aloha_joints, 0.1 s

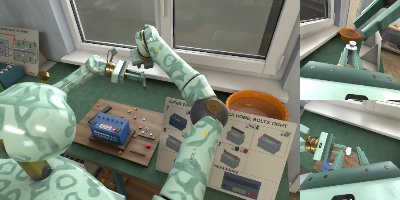R joints 117 9 -76 68 -126 85 0, 683 39 323, 52 38 -76, 59 -81 0, 39. L joints 86 31 -56 71 -74 61 -72, 689 63 251, 26 -93 -25, -96 -27 0, 15. Torso joints 198. Base. Camera 29 -306 772, 67 35 -66, 40 -91 -8
[1.497, 0.544, -0.983, 1.246, -1.287, 1.057, -1.256, 0.13, 2.046, 0.165, -1.334, 1.192, -2.192, 1.490, -0.001, 0.35, 0.198, 0.000, 0.000, 0.000]

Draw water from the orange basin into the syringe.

[1.548, 0.418, -0.995, 1.037, -1.289, 1.092, -1.348, 0.00, 2.059, 0.134, -1.347, 1.050, -2.157, 1.499, -0.104, 0.33, 0.198, 0.000, 0.000, 0.001]
